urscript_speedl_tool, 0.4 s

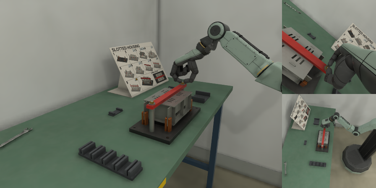R 186 263 887, -3 100 1, -87 -4 50, 0, tips 21 42 129, 25 68 131, 8 54 77, -13 52 68. Base. Camera 390, -1 33 94, 100 2 0

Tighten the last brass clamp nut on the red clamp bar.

speedl(in_tool([-0.001, -0.004, 0.000, 0.00, -0.03, 0.50]), a=5)
rq_move(255)
set_thumb([0.000, 0.000, 0.000])
set_index([0.000, 0.000, 0.000])
set_middle([0.000, 0.000, 0.000])
set_ring([0.000, 0.000, 0.000])
set_base([0.000, 0.000, 0.000])
